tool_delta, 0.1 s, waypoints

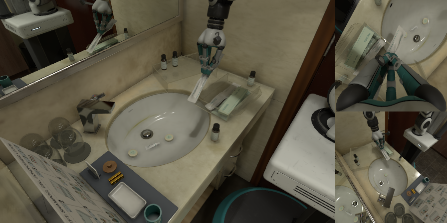R 136 444 720, -16 94 -30, -55 17 82, 3, tips 0 -10 150, 7 -2 151, 5 8 152, -5 7 151, -8 -3 151. Base. Camera 1416, -2 68 74, 100 4 0

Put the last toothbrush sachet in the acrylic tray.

R430474472500500500497t500515492i484505492m489485491r510485491l516505492 B500500500
